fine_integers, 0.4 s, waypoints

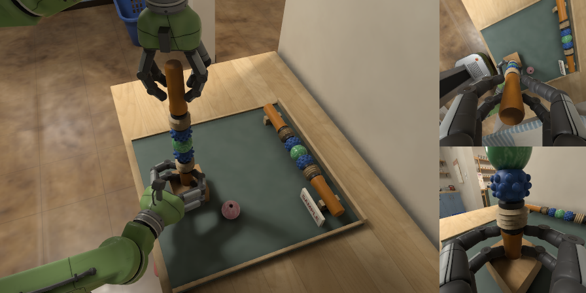R 643 6 88, 70 70 -14, 70 -71 0, 28, tips 18 -22 129, 18 22 129, -18 20 129, -18 -20 129. L 637 1 344, 0 1 -100, 91 -41 0, 28, tips 18 22 147, 18 -22 146, -18 -22 147, -18 22 146. Base. Camera 541 -460 731, 23 61 -76, 94 -35 1
64313,629,8831,-19018,-7830,-16502,2813,1842,-2231,12912,1842,2182,12918,-1842,1992,12878,-1842,-2022,12926,63689,118,34404,-26346,-17073,-111,2768,1825,2197,14661,1842,-2172,14639,-1842,-2195,14660,-1842,2184,14643,0,0,0

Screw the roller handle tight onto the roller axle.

64272,531,8850,-19014,-7829,-16508,1335,1842,-1470,12509,1842,745,12215,-1842,980,12443,-1842,-818,12222,63639,117,34360,-16540,-26703,-138,2736,1821,2178,14657,1842,-2150,14628,-1842,-2218,14678,-1842,2230,14618,-16,0,0
